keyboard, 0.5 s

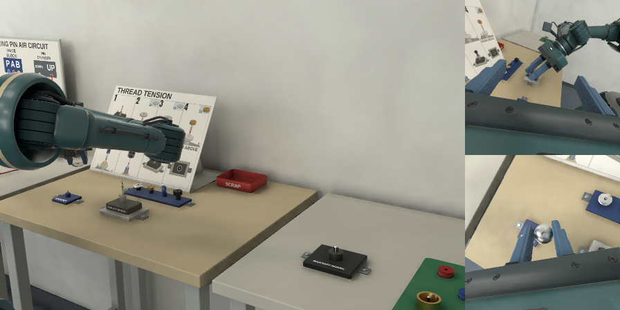R -435 446 1457, -4 78 63, 100 -1 7, 30. L -602 332 1508, 93 7 -37, -36 -6 -93, 110. Base. Camera 574, 0 29 96, 100 1 0

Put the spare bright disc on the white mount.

R> d105 r1 s61 e6 x29
